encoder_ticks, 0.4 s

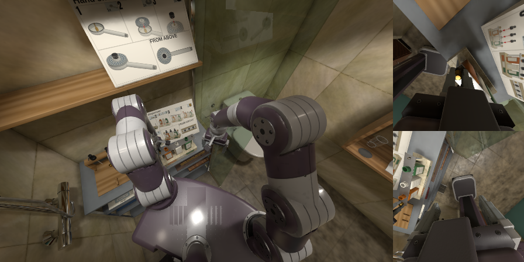R joints -40 25 8 110 0 37 40, 346 55 354, 0 0 -100, 0 -100 0, 94. L joints 42 18 65 83 -1 13 53, 290 398 170, 0 0 -100, 100 7 0, 18. Torso joints 910. Base. Camera 10 27 955, 54 20 -82, 35 -94 0
1588,2331,2139,3295,2048,2475,2508,94,2527,2251,2788,2998,2038,2199,2647,18,910,0,0,2048

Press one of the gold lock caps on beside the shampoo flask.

1587,2334,2138,3291,2048,2478,2509,94,2527,2276,2792,2981,2038,2190,2645,0,909,0,0,2048
